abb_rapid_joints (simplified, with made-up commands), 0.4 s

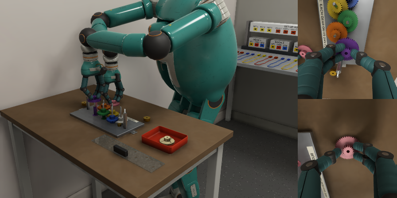R joints 84 31 -88 100 75 -74 -116, 380 -11 25, -1 0 -100, -91 -41 1, 23, tips 0 -20 146, 12 19 147, -12 19 146. L joints 76 39 -61 88 -106 93 85, 494 101 99, -1 0 -100, 91 41 -1, 10, tips 0 14 145, 12 -12 147, -12 -13 146. Torso joints 472. Base. Camera 741 1223 506, -38 -86 -35, -92 40 0
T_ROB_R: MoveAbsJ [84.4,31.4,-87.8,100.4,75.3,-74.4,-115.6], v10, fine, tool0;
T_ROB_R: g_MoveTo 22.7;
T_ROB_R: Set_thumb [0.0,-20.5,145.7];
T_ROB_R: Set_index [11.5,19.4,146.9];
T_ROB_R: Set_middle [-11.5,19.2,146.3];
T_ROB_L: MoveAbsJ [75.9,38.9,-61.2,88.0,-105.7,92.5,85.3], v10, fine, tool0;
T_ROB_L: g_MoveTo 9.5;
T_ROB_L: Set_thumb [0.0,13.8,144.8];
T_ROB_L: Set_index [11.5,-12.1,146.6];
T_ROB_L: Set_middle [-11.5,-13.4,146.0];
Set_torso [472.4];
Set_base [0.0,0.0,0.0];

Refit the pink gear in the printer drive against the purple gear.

T_ROB_R: MoveAbsJ [84.4,31.4,-87.8,100.4,75.2,-74.4,-115.6], v10, fine, tool0;
T_ROB_R: g_MoveTo 23.0;
T_ROB_R: Set_thumb [0.0,-20.8,145.4];
T_ROB_R: Set_index [11.5,19.7,147.3];
T_ROB_R: Set_middle [-11.5,20.1,146.0];
T_ROB_L: MoveAbsJ [75.6,38.8,-61.4,87.8,-105.9,92.2,85.2], v10, fine, tool0;
T_ROB_L: g_MoveTo 0.0;
T_ROB_L: Set_thumb [0.0,4.1,140.4];
T_ROB_L: Set_index [11.5,-4.1,143.6];
T_ROB_L: Set_middle [-11.5,-6.7,143.6];
